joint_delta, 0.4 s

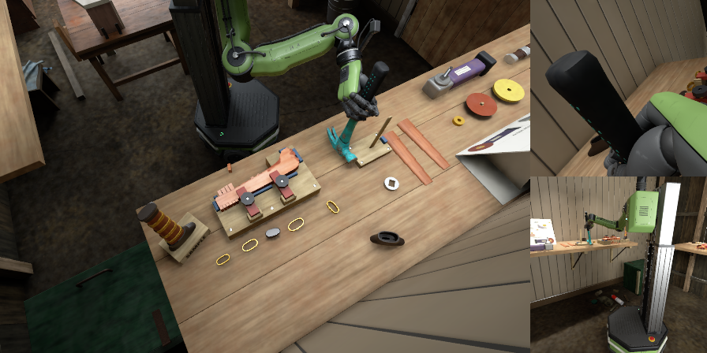R joints 9 63 107 -98 146, 482 -609 1020, 71 -48 -52, -57 -82 -2, 0, tips 15 43 122, 22 50 126, 5 45 125, -13 61 121. Torso joints 650. Base. Camera 225 -1097 1623, -3 43 -90, 100 5 -1

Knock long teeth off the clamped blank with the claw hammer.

R548488446462512500t504528485i497478489m500492495r501496499
